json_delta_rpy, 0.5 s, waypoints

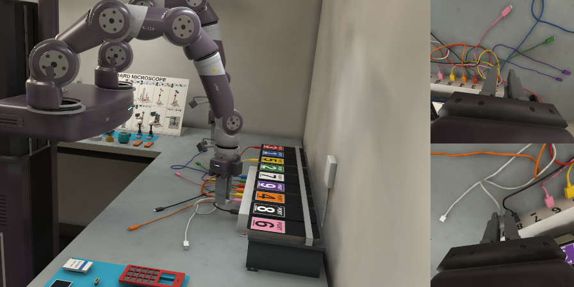R 459 -21 67, 0 -1 -100, 37 93 -1, 15. L 387 308 137, 1 0 -100, 1 100 0, 25. Base. Camera 558 -1113 523, -12 96 -26, 99 14 8

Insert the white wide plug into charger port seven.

{"right": {"position": {"x": 14.0, "y": 60.3, "z": -36.7}, "rotation": {"roll": -0.1, "pitch": -1.5, "yaw": 20.8}, "grip": 0.00}, "left": {"position": {"x": -0.5, "y": 0.3, "z": -0.1}}}
